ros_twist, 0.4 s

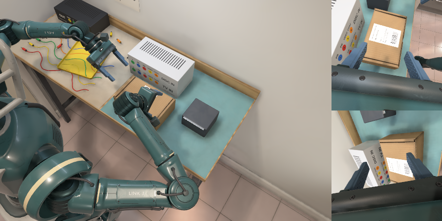R 458 -150 196, 62 8 -78, -77 -10 -63, 80. L 478 68 195, 18 -72 -67, -98 -18 -7, 80. Base. Camera 95 -535 1002, 39 35 -85, 68 -74 1

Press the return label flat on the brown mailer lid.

right_twist: {linear: {x: -0.001, y: -0.006, z: 0.004}, angular: {x: 0.00, y: 0.00, z: 0.00}}
right_gripper: {position: 0.080}
left_twist: {linear: {x: -0.004, y: 0.003, z: 0.003}, angular: {x: 0.00, y: 0.00, z: 0.00}}
left_gripper: {position: 0.080}
cmd_vel: {linear: {x: 0.000, y: 0.000}, angular: {z: 0.000}}
